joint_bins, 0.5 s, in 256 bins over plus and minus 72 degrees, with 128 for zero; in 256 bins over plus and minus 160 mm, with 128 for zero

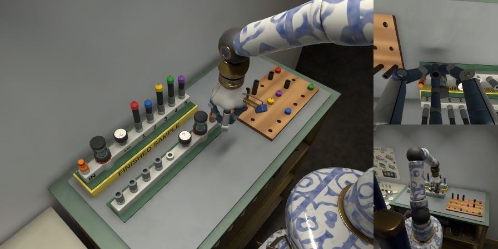R joints -34 19 -25 112 10 51 -65, 461 88 125, 0 0 -100, 36 93 0, 15, tips 0 -16 146, 13 8 146, -14 7 146. Torso joints 526. Base. Camera 123 524 770, 48 -42 -77, -66 -75 -1

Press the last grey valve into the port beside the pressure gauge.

115 144 133 102 132 138 147 0 128 128 128 128 128 128 128 128 128 127 128 128 128
